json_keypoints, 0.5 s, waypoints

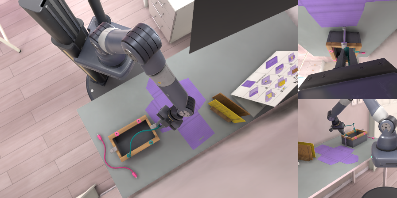R 426 -266 145, -30 -44 -85, 92 -35 -15, 14. Camera 396 -321 1142, -7 16 -99, 94 35 -1
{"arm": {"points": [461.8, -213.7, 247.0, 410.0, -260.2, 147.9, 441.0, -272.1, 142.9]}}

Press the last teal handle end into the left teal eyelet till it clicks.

{"arm": {"points": [429.7, -272.3, 234.1, 407.6, -344.2, 140.1, 427.4, -346.8, 139.5]}}
